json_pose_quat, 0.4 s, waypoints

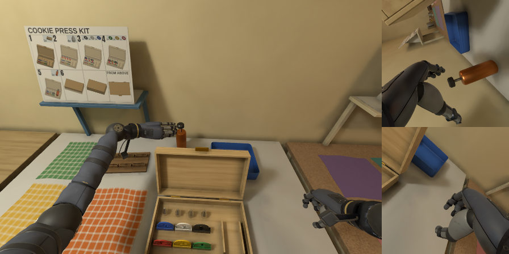R 382 -371 152, -1 0 -100, 100 0 -1, 27, tips 15 18 124, 15 76 125, 6 44 75, -10 40 66, -22 39 59. L 738 150 194, 87 -24 -43, 26 96 0, 96, tips 15 12 123, 21 -105 124, 4 -106 125, -12 -106 122, -28 -103 103. Base. Head 1 38. Camera 136 2 689, 79 2 -62, 3 -100 0
{"right": {"position": [0.382, -0.371, 0.152], "rotation": [0.003, -0.707, -0.707, 0.001], "gripper": 0.027, "thumb": [0.015, 0.018, 0.124], "index": [0.015, 0.076, 0.125], "middle": [0.006, 0.044, 0.075], "ring": [-0.010, 0.040, 0.066], "little": [-0.022, 0.039, 0.059]}, "left": {"position": [0.738, 0.150, 0.194], "rotation": [0.530, 0.113, 0.838, -0.069], "gripper": 0.096, "thumb": [0.015, 0.012, 0.123], "index": [0.021, -0.105, 0.124], "middle": [0.004, -0.106, 0.125], "ring": [-0.012, -0.106, 0.122], "little": [-0.028, -0.103, 0.103]}, "base": [0.000, 0.000, 0.000], "head": [0.026, 0.667]}

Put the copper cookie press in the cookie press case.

{"right": {"index": [0.015, 0.075, 0.125], "little": [-0.021, 0.039, 0.059]}, "left": {"position": [0.745, 0.137, 0.192], "rotation": [0.557, 0.108, 0.820, -0.072], "index": [0.021, -0.105, 0.125], "ring": [-0.013, -0.106, 0.122], "little": [-0.028, -0.104, 0.102]}}
